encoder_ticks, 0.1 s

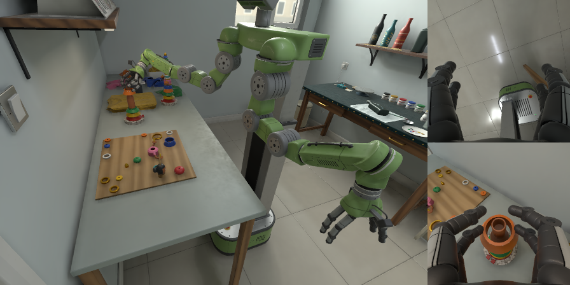R joints 49 35 53 20 99 -123 58, 614 -489 233, 62 53 -57, 65 -76 -1, 32, tips 18 -26 145, 18 22 144, -18 33 146, -18 -33 146. L joints 96 -12 84 49 55 -142 117, 29 658 125, -2 19 -98, 93 -36 -9, 126, tips 18 74 147, 18 -74 147, -18 -74 147, -18 74 147. Torso joints 643. Base. Camera 556 833 664, -31 -77 -56, -94 35 4
2600,2444,2650,2273,3173,648,2710,32,18,-26,145,18,22,144,-18,33,146,-18,-33,146,3145,1911,3003,2602,2675,436,3384,126,18,74,147,18,-74,147,-18,-74,147,-18,74,147,643,0,0,2048

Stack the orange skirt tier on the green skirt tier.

2600,2434,2636,2281,3162,663,2687,32,18,-26,144,18,22,144,-18,22,144,-18,-23,144,3145,1911,3003,2602,2675,436,3384,126,18,74,147,18,-74,147,-18,-74,147,-18,74,147,643,0,0,2048
